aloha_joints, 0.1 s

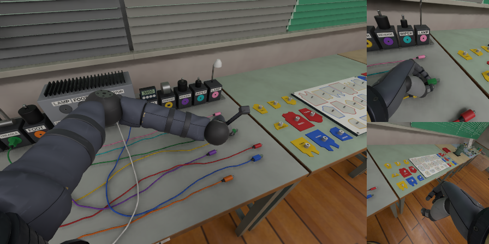R joints 87 86 -46 119 -92 93 -123, 430 -382 1090, 8 24 -97, 94 -34 0, 13, tips 15 27 125, 15 67 126, 7 43 74, -10 40 66, -22 39 60. L joints 82 23 -102 97 -154 69 -34, 636 10 813, 40 -50 -77, -78 -62 0, 3, tips 16 -33 124, 16 -58 125, 7 -44 69, -10 -40 61, -21 -40 55. Torso joints 578. Base. Head 20 43. Camera 128 28 1296, 69 25 -68, 34 -94 0
[1.436, 0.407, -1.785, 1.699, -2.686, 1.203, -0.590, 0.03, 0.016, -0.033, 0.124, 0.016, -0.058, 0.125, 0.007, -0.044, 0.069, -0.010, -0.040, 0.061, -0.021, -0.040, 0.055, 1.521, 1.500, -0.806, 2.076, -1.607, 1.628, -2.151, 0.14, 0.015, 0.027, 0.125, 0.015, 0.067, 0.126, 0.007, 0.043, 0.074, -0.010, 0.040, 0.066, -0.022, 0.039, 0.060, 0.578, 0.000, 0.000, 0.000, 0.349, 0.742]

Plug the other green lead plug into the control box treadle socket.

[1.436, 0.410, -1.786, 1.701, -2.687, 1.204, -0.590, 0.00, 0.016, -0.047, 0.120, 0.018, -0.045, 0.121, 0.007, -0.044, 0.066, -0.010, -0.041, 0.058, -0.021, -0.040, 0.053, 1.522, 1.499, -0.806, 2.075, -1.607, 1.629, -2.151, 0.14, 0.015, 0.028, 0.124, 0.015, 0.066, 0.125, 0.007, 0.043, 0.074, -0.010, 0.040, 0.066, -0.021, 0.039, 0.060, 0.578, 0.000, 0.000, 0.000, 0.349, 0.742]
